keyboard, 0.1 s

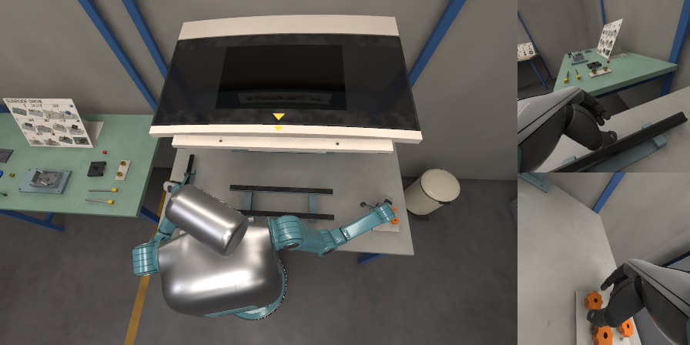R 498 1279 402, 0 100 -1, 69 1 73, 28, tips 15 17 125, 16 77 126, 6 43 74. L -522 1206 537, 3 85 53, 100 1 -7, 23, tips 15 -28 124, 22 -66 125, 4 -65 126. Base. Camera 1336, -7 90 43, 100 8 0

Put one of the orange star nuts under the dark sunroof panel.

R> f5 x1
